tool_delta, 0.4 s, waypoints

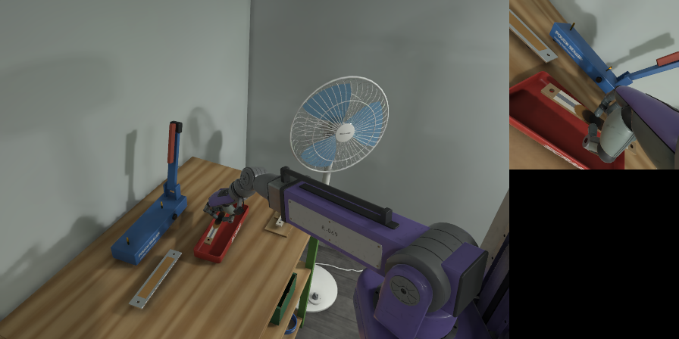R -78 812 915, 4 99 11, -94 0 34, 0, tips 17 33 104, 18 63 104, 7 33 70, -8 29 64, -17 31 57. Base. Camera 860, 2 56 83, 100 -4 0

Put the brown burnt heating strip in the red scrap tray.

R503500525500500500500t501510495i501492496m500500500r500499499l501500501 B500500500
